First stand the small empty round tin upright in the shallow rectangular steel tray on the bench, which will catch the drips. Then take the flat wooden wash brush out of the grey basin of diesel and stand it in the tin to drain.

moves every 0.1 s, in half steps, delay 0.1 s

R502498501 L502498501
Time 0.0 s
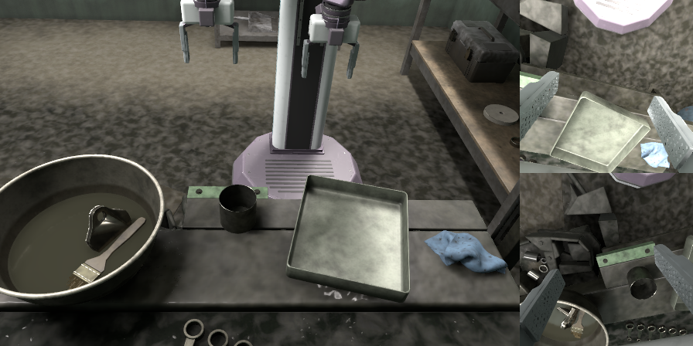C543 R474618472500600500600500503104e493582541 L546630481500600500600500503104e595582537

R510490480491502500500 L524494501496500500500
R523478444479502501500 L558484499489500499500
R537466409465504503500 L596476500482500500500
R546458391454504502500 L614472498479500501500
R549454381448506502500 L621470499478500500500
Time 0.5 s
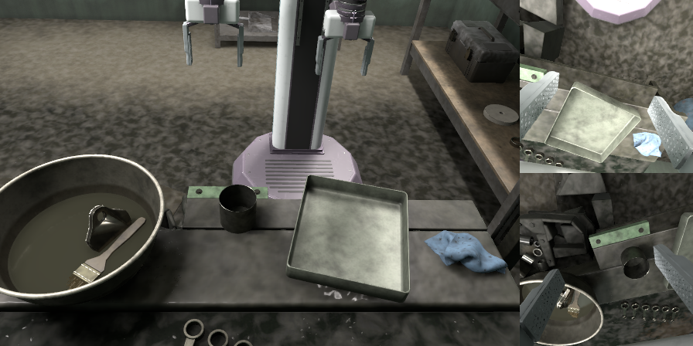C543 R479613458499598482600501501104e494582538 L560627480500600491600501503104e607582543

R548450379444506502500 L619470498477500498500
R546450378442506501500 L610470498477500498500
R543448379442504501500 L599474497481500498500
R545448380445504498500 L571480501487500498500
R544448386452504499500 L538490500
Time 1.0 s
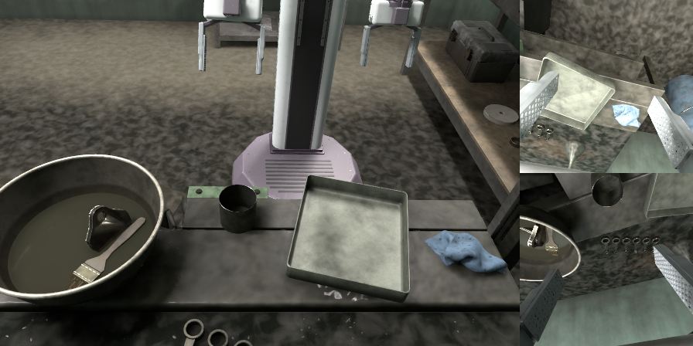C543 R490602429496581441600502495104e485582534 L585620480500597475600500503104e623577558

R534464416465502499500
R516482459480500499500
R507494490
hold
hold
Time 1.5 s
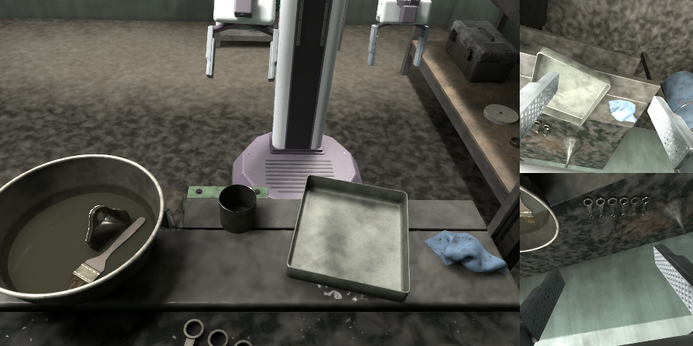C543 R494597418496571429600500494104e472579527 L586620479501597474600500503104e623577558

hold
hold
L497500501
L496498503
hold
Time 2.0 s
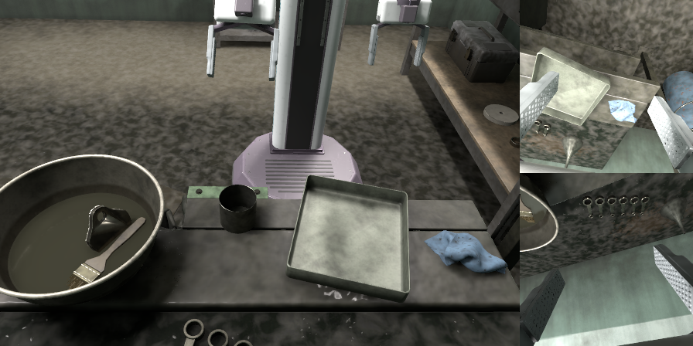C543 R494597418496571429600500494104e472579527 L586620479501597474600500503104e624577558

hold
L499500502
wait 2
R499504502 L499504502
R501512503e499512497 L501512503e496514503
R501522503e499524497 L501522503e496524503
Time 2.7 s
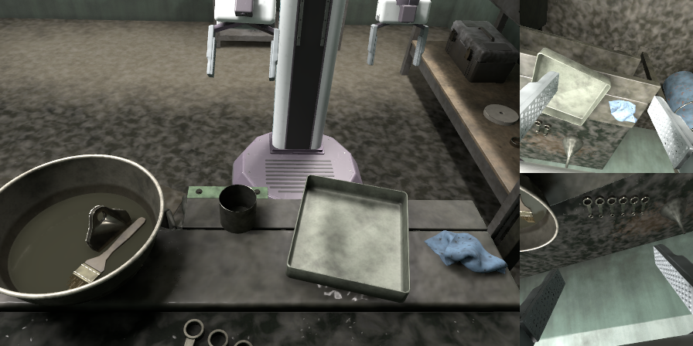C543 R494597418496571429600500494104e472579527 L585621479501597474600500503104e624577558

R501530503e500534496 L501530503e497536501
R500536500e502540496 L499536502e498540499
R500546500e503546499 L499546502e500546500
R499554502e502548501 L499556502e499548502
R501556503e501548503 L500558500e499548502
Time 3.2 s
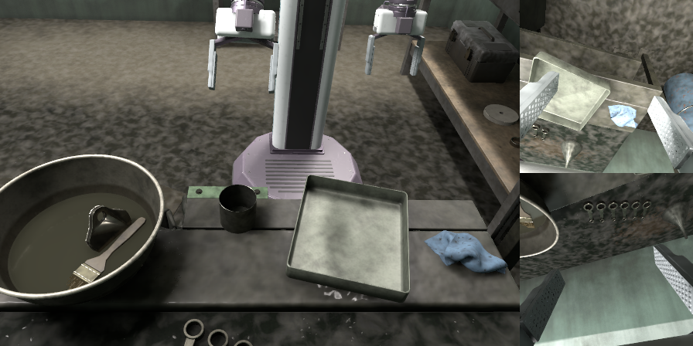C543 R494607418496571429600500494104e472589527 L585630480501597474600500503104e623587558

R501550503e502546501 L502550501e499546502
R501544503e501546498 L499544502e499546502
R499544502e501546498 L499544502e499546502
R501542503e501546498 L499544502e500548500
R499544502e501548498 L501544503e500548500
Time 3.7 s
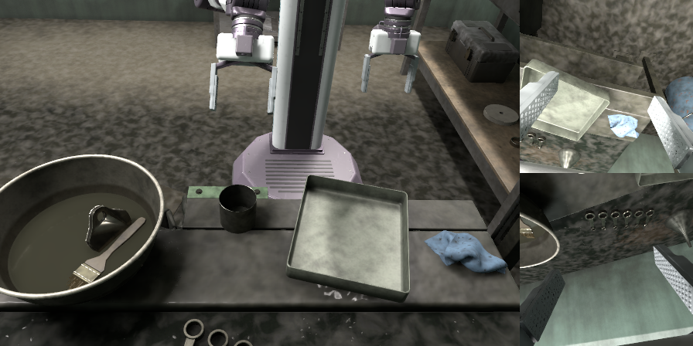C543 R495619418496570429600500494104e472600528 L585642479501597474600500503104e623598558

R499546502e501548498 L501546503e500548500
R499546502e501548498 L499546502e497548501
R501544503e501546498 L500544500e498548499
R501546503e503548499 L500546500e498548499
R501546503e504548497 L500546500e500548500
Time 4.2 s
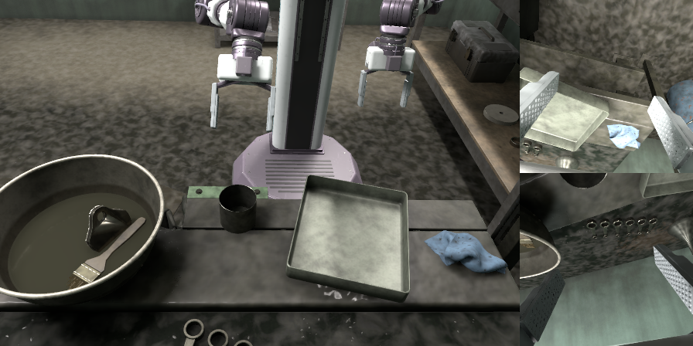C543 R494629418496570429600500494104e472609528 L585652480501597474600500503104e623607559

R501548503e503548499 L499548502e499548502
R499544502e501548498 L499546502e499548502
R499544502e500548496 L501544503e500548500
R499544502e500548496 L501544503e500548500
R502548501e501548498 L499548502e500548500
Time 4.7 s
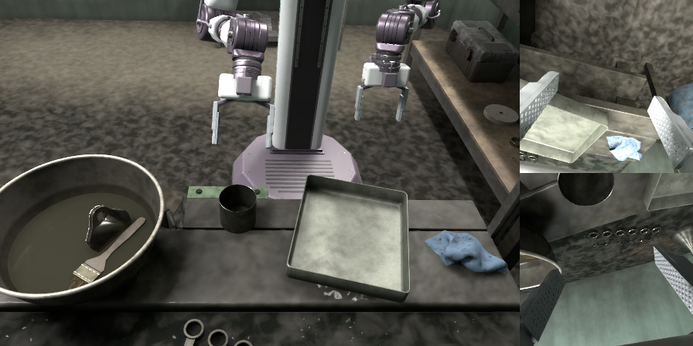C543 R494641418496571429600500494104e472622528 L586664480501597474600500503104e623620558

R502546501e501548498 L499548502e497548501
R499546502e501548498 L500546500e498548499
R499544502e501548498 L500544500e498548499
R499544502e501548498 L499544502e500548500
R502546501e504548497 L499546502e499548502
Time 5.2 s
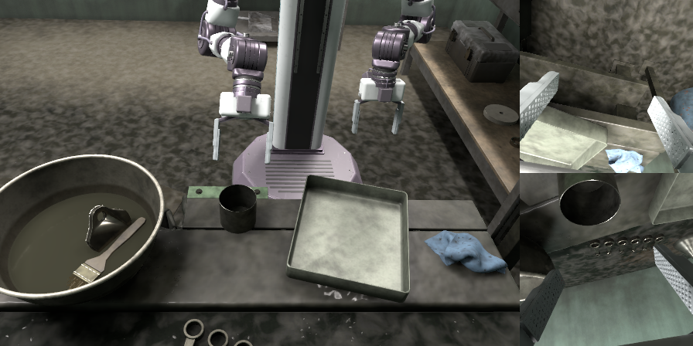C543 R494652418496571429600500494104e472634528 L586675479501597474600500503104e623632558

R502546501e503548499 L501548503e499548502
R501546503e501548498 L502546501e500548500
R499546502e501548498 L500548500e500548500
R499546502e501548498 L500546500e500548500
R499546502e501548498 L499546502e500548500
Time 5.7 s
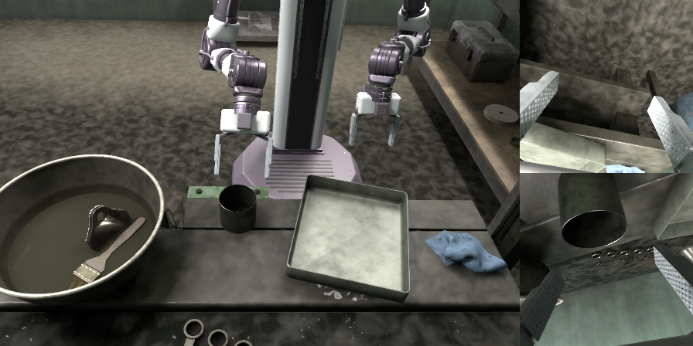C543 R495664418496570429600500494104e472645528 L586687479501597474600500503104e623643558

R501540503e500548496 L499538502e500548500
R501530503e499544493 L499530502e499546497
R500520500e501532494 L500520500e499534497
R500510500e502516496 L500512500e498518499
Le499504502
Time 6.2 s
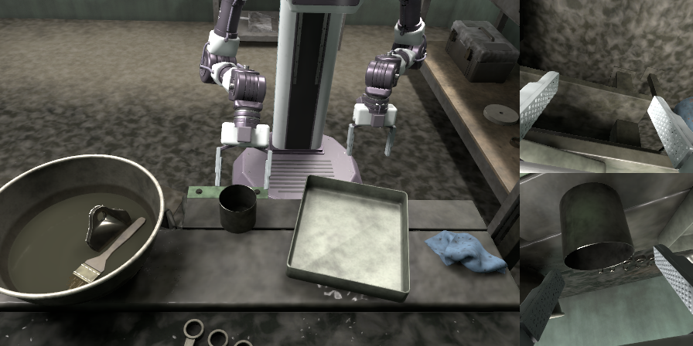C543 R494672418496570429600500494104e471654527 L586695480501597474600500503104e623652558

hold
L501502503
hold
hold
R498464513502500501500
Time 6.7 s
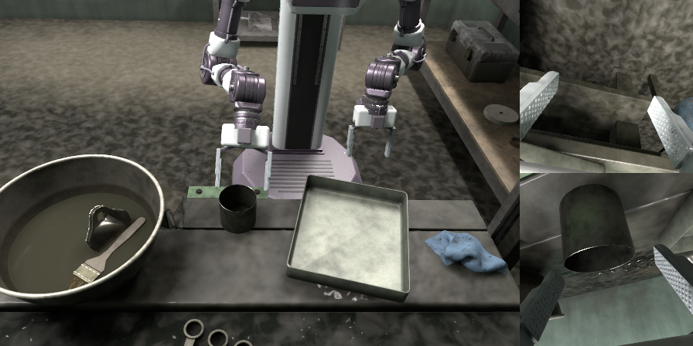C543 R495672418496570429600500494104e472654527 L586695480501597474600500503104e623652558

R499430520
R493408510507500499500
R489428490513500500500
R490490471519500498500
R491558460518500500500
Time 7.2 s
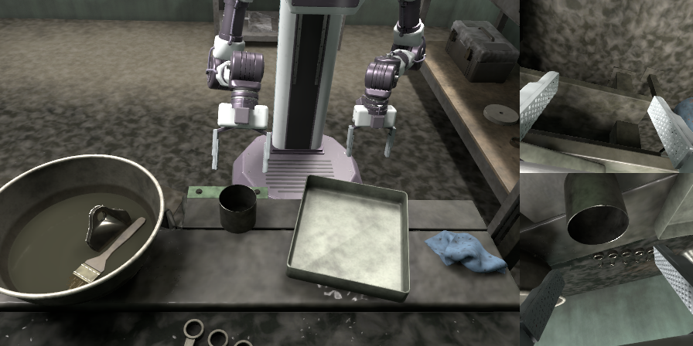C543 R493658418496575434600500495104e480654518 L586695480501597474600500503104e623652558

R493602463519500498500
R494606471513502500500
R498596477509502500500
R498586481
R499568484
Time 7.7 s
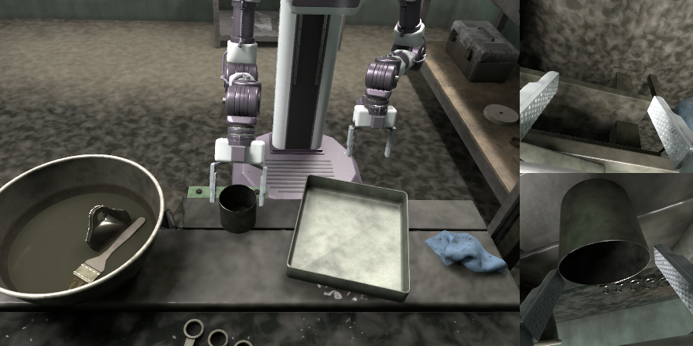C543 R492681410497582443600500494104e490654516 L586695480501597474600500503104e623652558

R499554488
R499530493
R501512498
hold
hold
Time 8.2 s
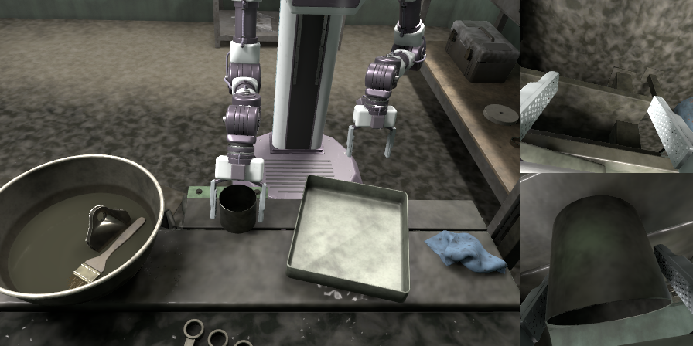C543 R492688408496582443600500494104e492654516 L586695480501597474600500503104e623652558

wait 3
R499498502
hold
hold
R499498502500500500475
hold
hold
R500498500
hold
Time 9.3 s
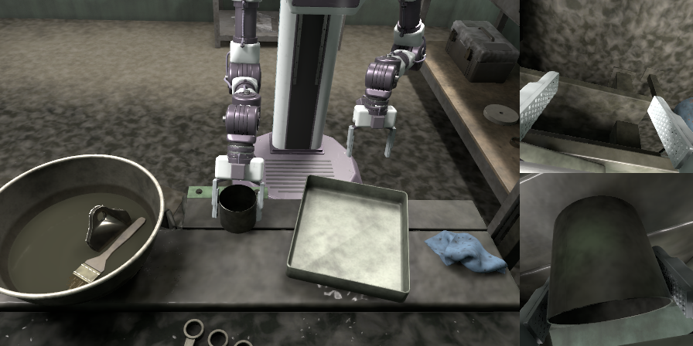C543 R492688409496582443600500494088e492654517 L586695480501597474600500503104e623652558

hold
hold
hold
R499484502
R499460502
R504430500500498500500
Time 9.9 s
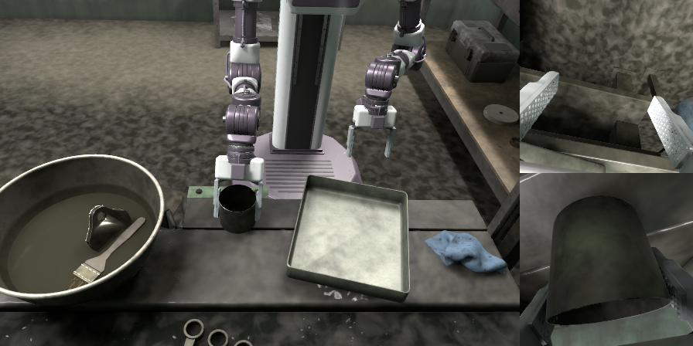C543 R492687409496582443600500494087e491654516 L586695480501597474600500503104e623652558

R514408498500496500500
R538406494500494500500
R568424488500494500500
R596450485500494500500
R609474482500492500500
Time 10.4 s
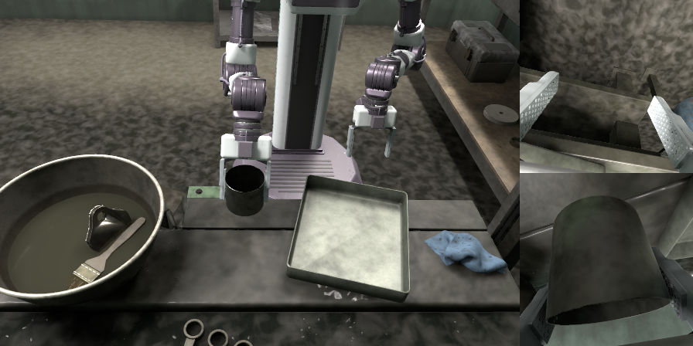C543 R498670407498582442600500497087e488652509 L586695480501597474600500503104e623652558

R616490481500492500500
R621496481501492498500
R621496479501492498500
R621496481499490497500
R618498482498490499500
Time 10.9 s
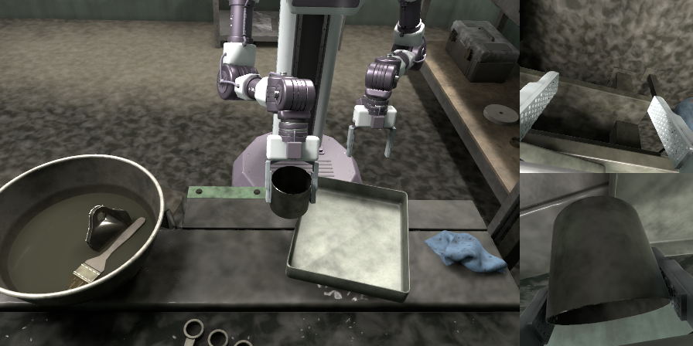C543 R528666402501582443600500503087e492645494 L586695480501597474600500503104e623652558

R618498482498492499500
R613508482500492500500
R604526484500492500500
R581548488
R552564494499494497500
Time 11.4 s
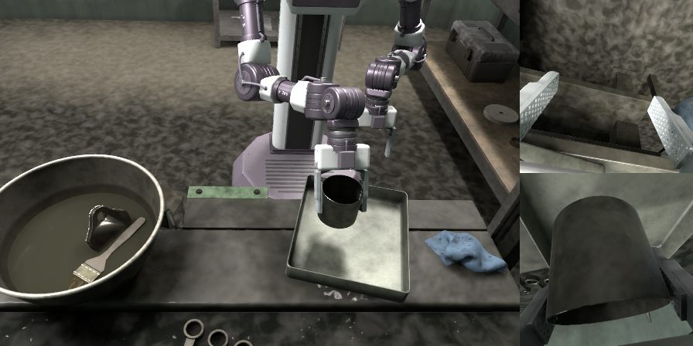C543 R555670397505582443600501510087e506639486 L586695480501597474600500503104e623652558

R525570499
R506568501
R501554503
R497542501500500500500
R499528502
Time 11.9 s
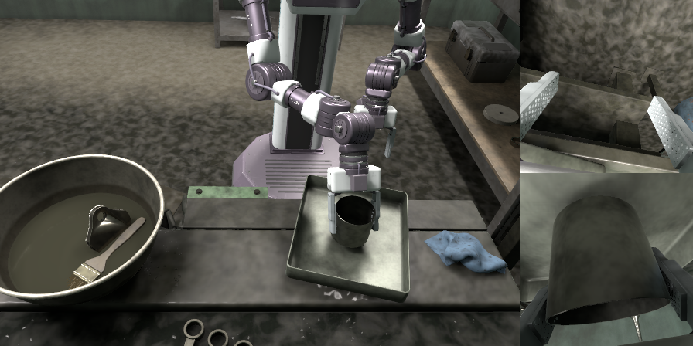C543 R560684396507582443599500512087e510640489 L586695480501597474600500503104e623652558

hold
R498502504500500500517
hold
hold
hold
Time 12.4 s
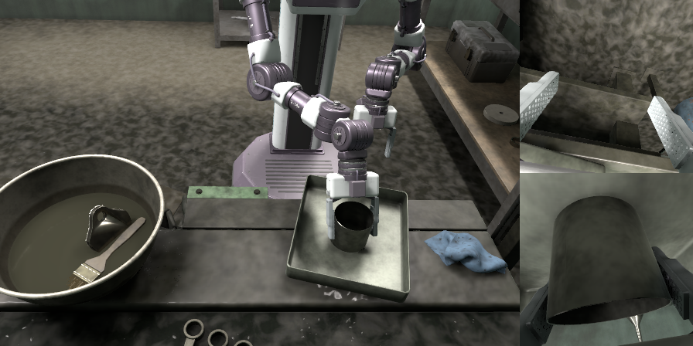C543 R560687396507582443599500512098e510640490 L586695480501597474600500503104e623652558

hold
hold
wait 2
R497462507
R495426515
R490392520499498502500
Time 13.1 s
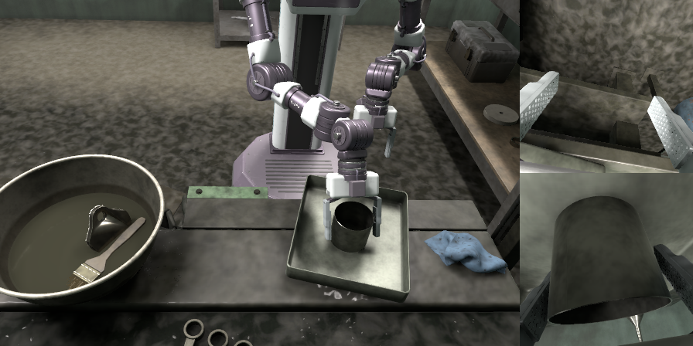C543 R560684397507582443599500512104e508641489 L586695480501597474600500503104e623652558

R483386521501494507500
R461388512500482518500
R437398503502470528500
R407420490502462537500
R391442483503458539496
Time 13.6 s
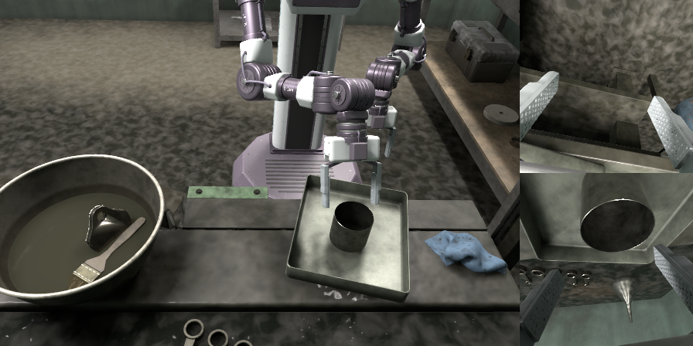C543 R551659400504583444596512525104e501638484 L586695480501597474600500503104e623652558

R380462477504454542500
R377470474504452542495
R377474474506452543500
R375474473506452543496
R377474474508450544500
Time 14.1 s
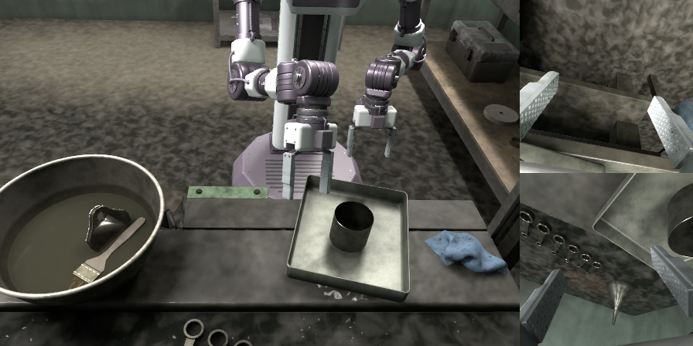C543 R524651394496585447571539559096e495638483 L586695480501597474600500503104e623652558

R377474474509448546496
R377474474510446547500
R377472474511446545496
R379472475512446544500
R379474475515446543496
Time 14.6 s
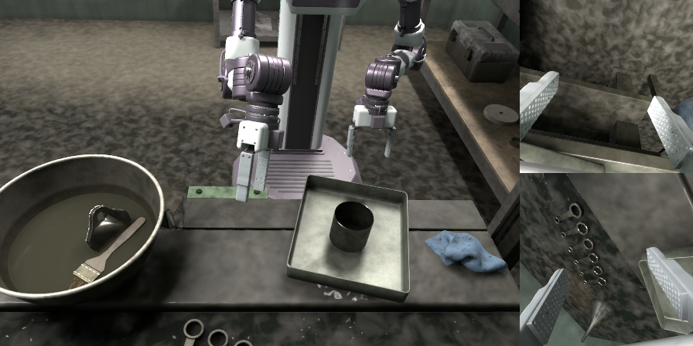C543 R495645387488586451522551583086e489633478 L586695480501597474600500503104e623652558

R379474475517446544500
R377472474517446544496
R379472475518446542500
R379472475518446540496
R379472475519448538500
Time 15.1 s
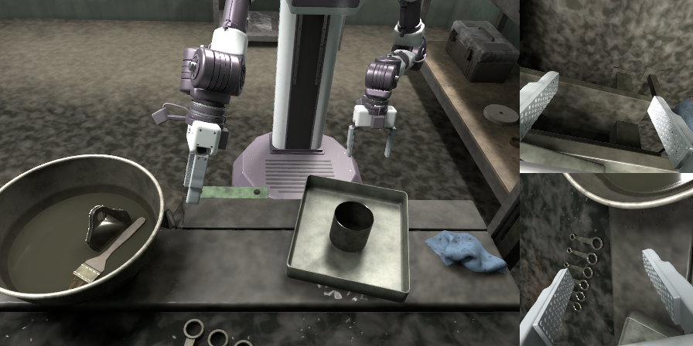C543 R466640381479587455467537587077e477622470 L586695480501597474600500503104e623652558

R381474476518450536496
R381472476518452536500
R381472476519452534496
R383472476520456532500e423406485
R387472476519458529500e435402486
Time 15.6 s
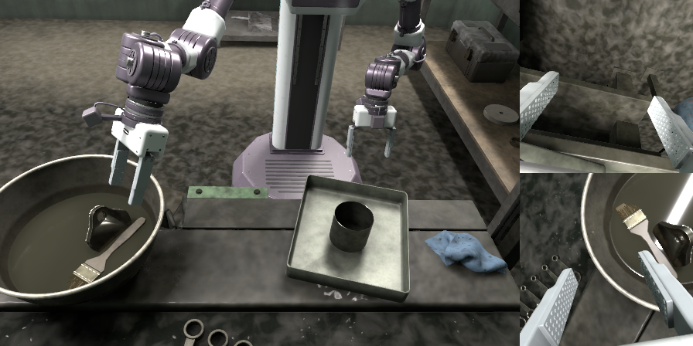C543 R437634374471586459427508568067e458603465 L586695480501597474600500503104e624652558

R397474479517464524500
R413476482513470520500
R444484491507482512500
R477490498
hold
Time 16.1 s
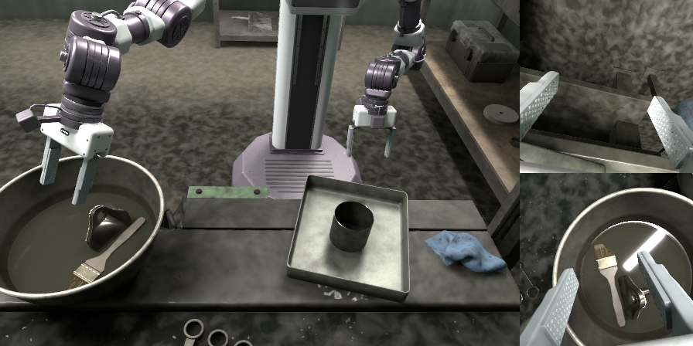C543 R417630370467586462413488548067e450586463 L585695480501597474600500503104e624652558

hold
R504498502
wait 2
R505498503
R507496503
hold
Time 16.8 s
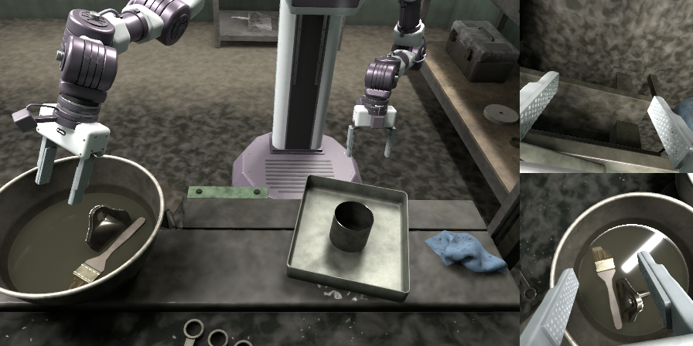C543 R417630370467586462413488549067e451587463 L585695480501597474600500503104e623652558

hold
hold
R501498503
R501502503 L499504502
R503512504e503514499 L500514500e498516499
R503526504e503530499 L502526501e498530499
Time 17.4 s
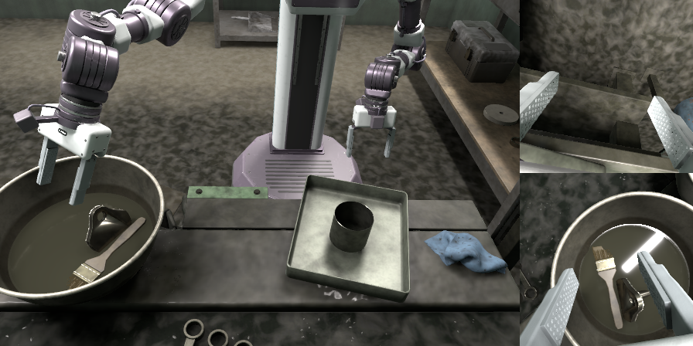C543 R417630370467586462413488549067e451587463 L585696480501597474600500503104e624652558

R503540504e503542499 L502540501e498544499
R502546501e503546499 L501548503e497546501
R501554503e503548499 L501558503e496548503
R501550503e503548499 L501554503e497548501
R503546504e501546498 L500548500e496548500
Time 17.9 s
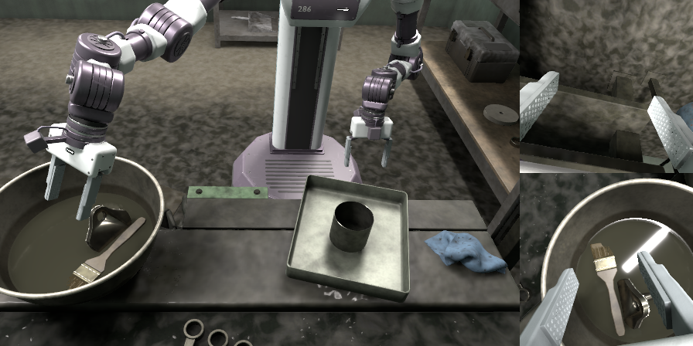C543 R417643370467586462413488549067e451599463 L586708480501597474600500503104e624663559

R503542504e501544498 L500544500e498548499
R503544504e501544498 L500546500e496548500
R501542503e501544498 L501544503e498548499
R502542501e504544497 L502544501e498548499
R504540502e504544497 L501544503e498548499
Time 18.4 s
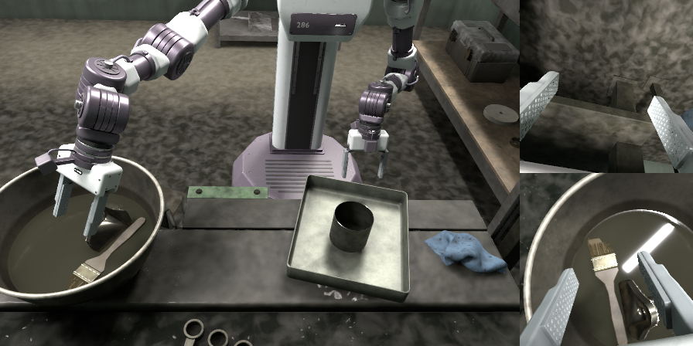C543 R417653370467586462413488549067e451610463 L586719480501597474600500503104e624674559

R503542504e503546499 L500546500e496548498
R501542503e501544498 L500546500e496548500
R501546503e501544498 L500546500e497548501
R501544503e501544498 L501544503e497548501
R503542504e501544498 L501544503e498548499
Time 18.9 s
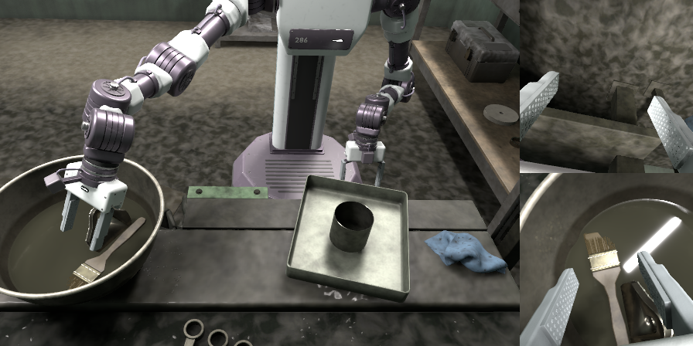C543 R417665370467586462413488549067e451621463 L585730480501597474600500503104e623685559

R503542504e501546498 L502546501e498548499
R501544503e503546499 L500546500e498548499
R502542501e503544499 L500544500e498546499
R502536501e501540498 L499538502e498546499
R504526502e502536496 L500530500e497546496
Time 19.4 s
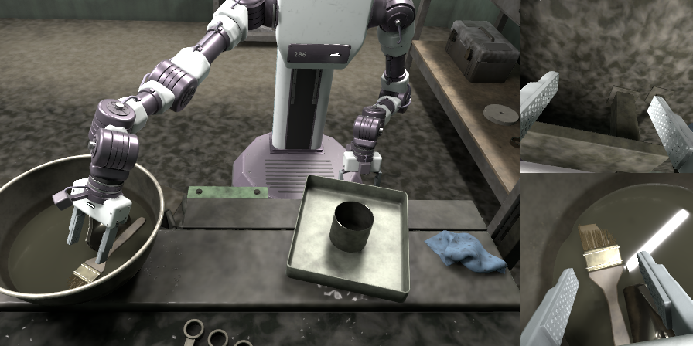C543 R417675370467586462413488549067e451632463 L585741480501597474600500503104e624696558

R503514504 L500516500e497532496
Le496514498
R501498503
hold
hold
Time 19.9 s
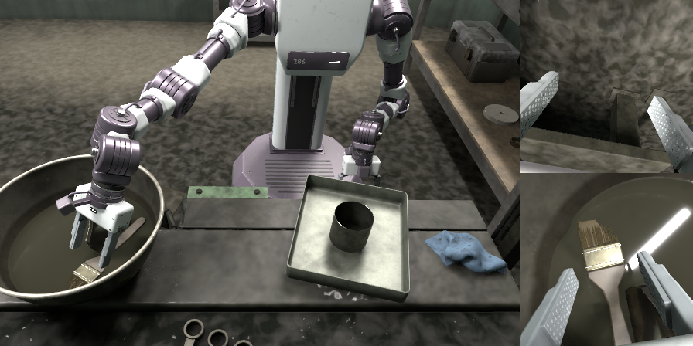C543 R417677370467586461413488549067e451635463 L585742479501597474600500503104e623700558

hold
R502518501
R504536497
R504548497
R502542496
R499534497
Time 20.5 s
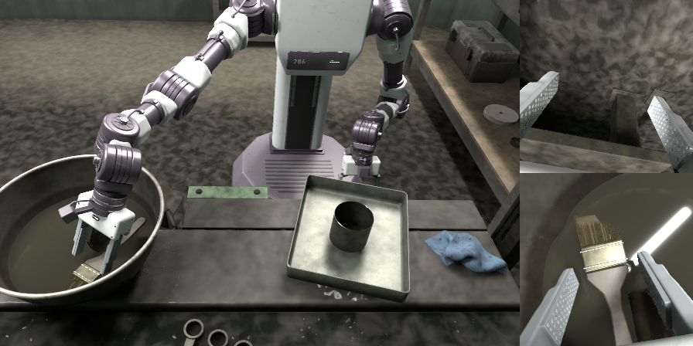C543 R418684369467586462413488549067e452637463 L585743480501597474600500503104e623700558

R499526497
R500514500
R502504501
hold
hold
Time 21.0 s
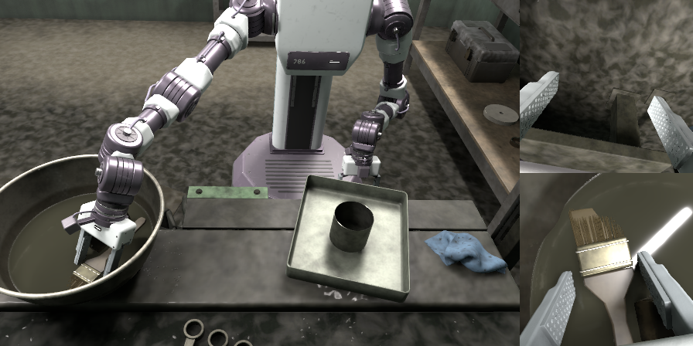C543 R417688368467586462413488549067e452637463 L585743480501597474600500503104e623700558

R503498504500500500500
hold
hold
R501498503500500500473
hold
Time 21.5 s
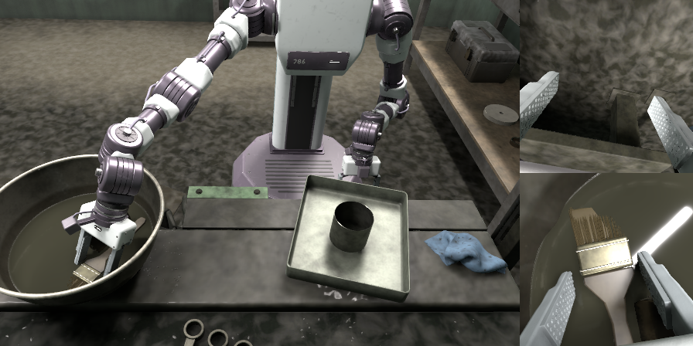C543 R417688368467586462413488548067e452637463 L585743480501597474600500503104e623700558

hold
hold
hold
hold
hold
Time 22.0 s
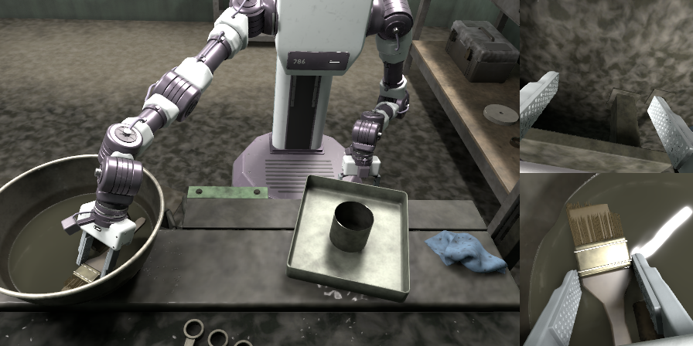C543 R417689368467586462413488548055e452636463 L585743480501597474600500503104e623700558

hold
R504494502 L502496501
R504486502e503490499 L502488501e500488500
R502472501e503476499 L501474503e500474500
R501456503e501458498 L499458502e500460500
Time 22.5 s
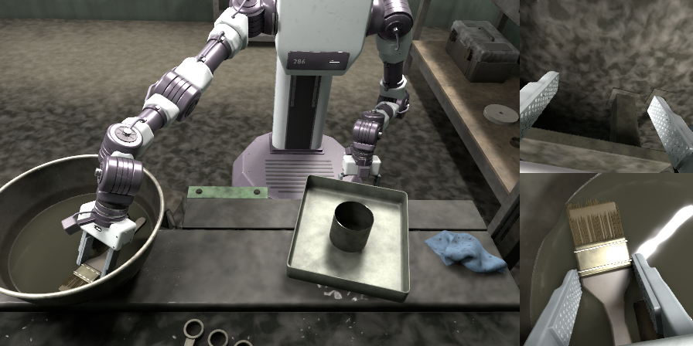C543 R417687368467586462413488548054e453635463 L586741480501597474600500503104e624698558

R500444504e501450498 L499446502e496456498
R503436504e498446499 L500440500e497454496
R501440503e501446498 L500444500e496454498
R503446504e501448498 L500450500e498452499
R503448504e501448498 L502452501e498452499
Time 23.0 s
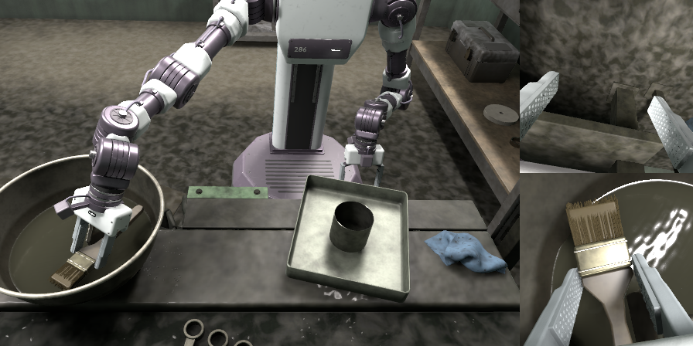C543 R417675368467586462413488548054e452623463 L585729480501597474600500503104e623687558

R503450504e503450499 L502454501e498452499
R501446503e503448499 L502450501e497452501
R501448503e503450499 L499452502e497452501
R502446501e503448499 L499448502e498452499
R504450502e503450499 L499454502e498452499
